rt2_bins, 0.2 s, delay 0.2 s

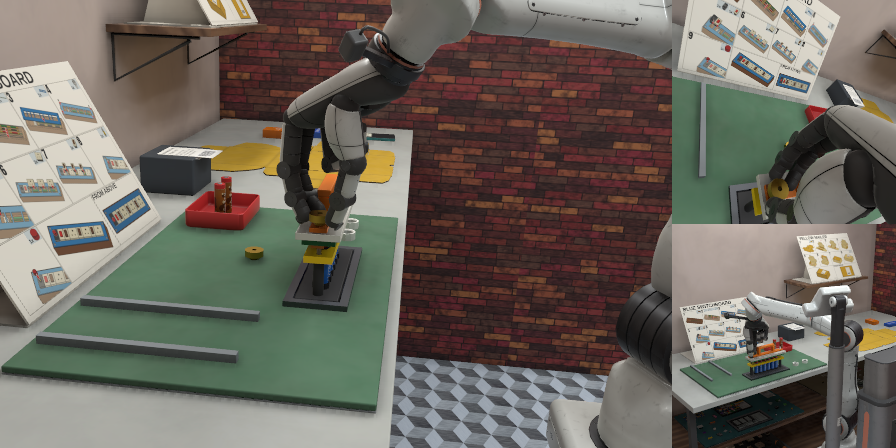R 541 102 131, 1 1 -100, 80 -60 0, 18, tips 21 47 176, 34 87 178, 8 86 177, -15 61 79, -31 59 72. Base. Camera 439 895 368, 10 -95 -30, -99 -12 4

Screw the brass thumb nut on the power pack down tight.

0 128 128 127 128 128 172 216 127 126 128 128 129 128 128 130 129 128 128 128 128 128 128 128 128 128
